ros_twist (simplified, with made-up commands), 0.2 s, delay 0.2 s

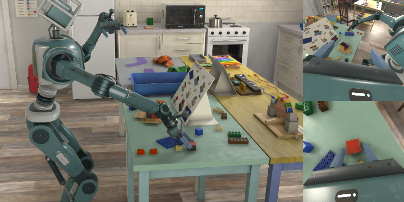R 614 -496 30, 61 -18 -77, -30 -95 -1, 58. L 372 236 436, 21 -91 -36, -98 -19 -9, 110. Base. Camera 82 -2049 797, 21 92 -32, 98 -22 1

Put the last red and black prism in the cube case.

right_twist: {linear: {x: 0.002, y: 0.000, z: -0.002}, angular: {x: 0.00, y: 0.00, z: 0.00}}
right_gripper: {position: 0.058}
left_twist: {linear: {x: 0.000, y: 0.000, z: 0.000}, angular: {x: 0.00, y: 0.00, z: 0.00}}
left_gripper: {position: 0.110}
cmd_vel: {linear: {x: 0.000, y: 0.000}, angular: {z: 0.00}}
